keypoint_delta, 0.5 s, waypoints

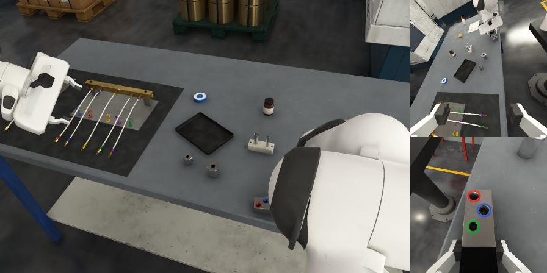R 176 808 510, -70 71 7, 10 0 99, 38. L -380 513 654, 83 55 5, -21 40 -89, 80. Camera 824, -4 71 71, 100 6 0

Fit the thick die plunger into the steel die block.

R501474500500500512499499492 L557520512503495498497504503
